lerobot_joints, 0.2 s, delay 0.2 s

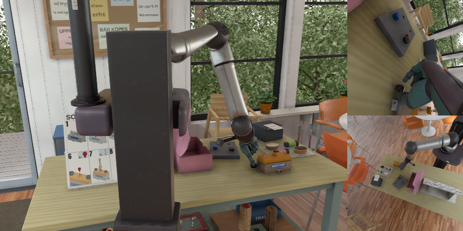R joints 34 82 -22 99 -31 -51 -9, 387 -361 31, 2 -41 -91, 100 5 0, 15, tips 15 26 124, 15 68 125, 6 43 74, -10 40 66, -22 39 59. Torso joints 908. Base. Camera -823 -139 589, 96 8 -28, 8 -100 -2
{"j1.pos": 34.0, "j2.pos": 81.9, "j3.pos": -21.8, "j4.pos": 98.8, "j5.pos": -30.7, "j6.pos": -51.3, "j7.pos": -9.1, "grip.pos": 16, "thumb_x.pos": 15.3, "thumb_y.pos": 25.7, "thumb_z.pos": 124.3, "index_x.pos": 15.2, "index_y.pos": 68.3, "index_z.pos": 125.3, "middle_x.pos": 6.3, "middle_y.pos": 43.3, "middle_z.pos": 73.8, "ring_x.pos": -9.8, "ring_y.pos": 40.4, "ring_z.pos": 66.2, "little_x.pos": -21.7, "little_y.pos": 39.0, "little_z.pos": 59.4, "t1.pos": 907.6, "forward.pos": 0.0, "left.pos": 0.0, "turn_left.pos": 0.0}

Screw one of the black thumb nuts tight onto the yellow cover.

{"j1.pos": 34.6, "j2.pos": 83.7, "j3.pos": -21.6, "j4.pos": 96.9, "j5.pos": -30.5, "j6.pos": -51.2, "j7.pos": -9.0, "grip.pos": 16, "thumb_x.pos": 15.4, "thumb_y.pos": 25.7, "thumb_z.pos": 124.3, "index_x.pos": 15.1, "index_y.pos": 68.1, "index_z.pos": 125.3, "middle_x.pos": 6.2, "middle_y.pos": 43.4, "middle_z.pos": 74.1, "ring_x.pos": -9.8, "ring_y.pos": 40.4, "ring_z.pos": 65.8, "little_x.pos": -21.3, "little_y.pos": 38.9, "little_z.pos": 58.9, "t1.pos": 907.7, "forward.pos": -0.1, "left.pos": 0.0, "turn_left.pos": 0.0}
